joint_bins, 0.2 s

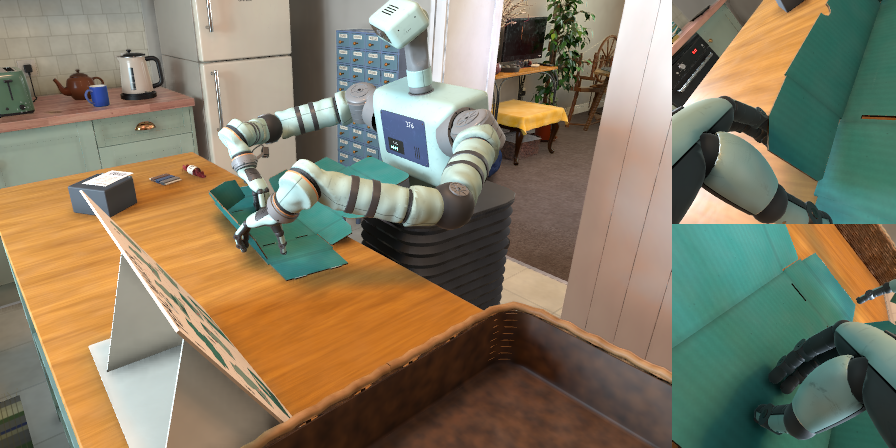R joints 76 46 -50 90 120 -84 -11, 535 -59 15, 0 0 -100, 3 100 0, 20, tips 12 23 104, 18 55 105, 3 56 105. L joints 71 52 -38 75 113 -80 12, 635 176 42, -12 -20 -97, -73 68 -5, 70, tips 12 2 105, 18 -81 105, 3 -81 105. Torso joints 175. Base. Camera 1008 1057 522, -48 -77 -41, -84 54 -1

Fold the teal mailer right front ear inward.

128 128 128 128 128 128 128 3 128 136 125 127 122 126 128 125 126 128 128 128 128 128 128 128 219 128 128 128 128 128 128 128 128 128 128 128 128 128
